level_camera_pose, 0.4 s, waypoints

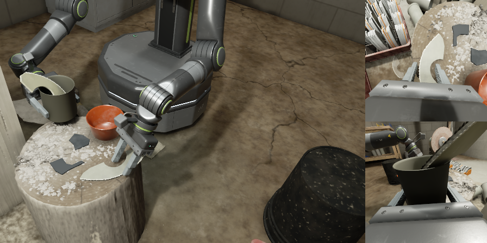R -297 626 716, 74 17 -65, -66 0 -75, 94. L -93 667 541, -38 87 -32, -64 0 77, 47. Camera 989, 7 67 74, 99 -11 0
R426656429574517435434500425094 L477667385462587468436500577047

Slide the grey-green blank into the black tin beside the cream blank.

R425656429574517435434500425088 L476668385462587468436500577040
